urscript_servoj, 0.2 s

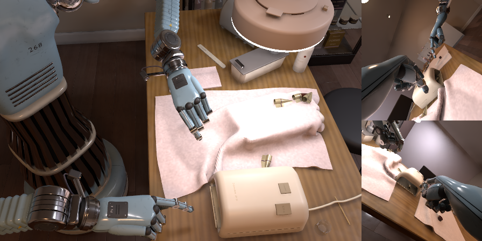R joints 45 44 -30 100 58 -45 -1, 630 -45 99, 15 14 -98, 70 68 21, 0, tips 34 119 86, 32 167 127, 6 62 69, -9 58 63, -21 58 56. L joints 27 81 -33 128 13 -27 47, 558 189 144, 46 6 -89, -72 60 -34, 12, tips 17 -63 127, 17 -114 127, 7 -70 82, -9 -63 72, -20 -60 62. Torso joints 295. Camera 831 -202 813, -39 46 -80, 76 64 0
servoj([0.7896, 0.7730, -0.5290, 1.7466, 1.0137, -0.7865, -0.0243]) # right
rq_move(255) # right
set_thumb([0.034, 0.119, 0.086]) # right
set_index([0.032, 0.167, 0.127]) # right
set_middle([0.006, 0.062, 0.069]) # right
set_ring([-0.009, 0.058, 0.063]) # right
set_little([-0.021, 0.058, 0.056]) # right
servoj([0.4788, 1.4224, -0.5750, 2.2330, 0.2289, -0.4671, 0.8162]) # left
rq_move(226) # left
set_thumb([0.017, -0.063, 0.127]) # left
set_index([0.017, -0.114, 0.127]) # left
set_middle([0.007, -0.070, 0.082]) # left
set_ring([-0.009, -0.063, 0.072]) # left
set_little([-0.020, -0.060, 0.062]) # left
set_torso([0.295])

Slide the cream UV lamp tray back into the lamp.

halt
